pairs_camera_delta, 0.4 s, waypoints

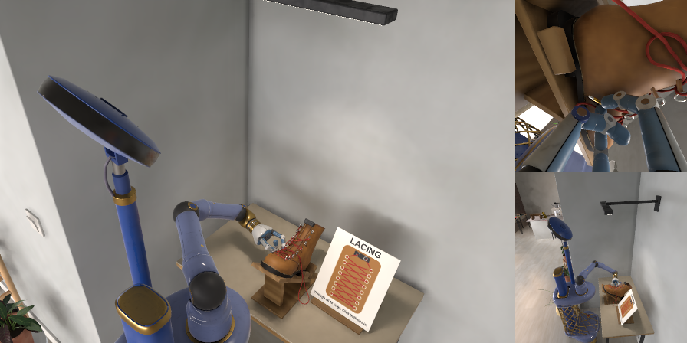R 93 324 1671, 66 59 -47, 18 -73 -66, 15, tips 0 27 99, 8 4 135, -9 5 136. Base. Camera 2174, 2 -82 -57

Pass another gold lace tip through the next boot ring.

position x=-3 y=-5 z=+1 grip=-5 thumb thumb_x=+0 thumb_y=+1 thumb_z=+0 index index_x=-3 index_y=-1 index_z=+0 middle middle_x=+3 middle_y=-2 middle_z=-2 | base forward=+0 left=+0 turn_left=+0.0
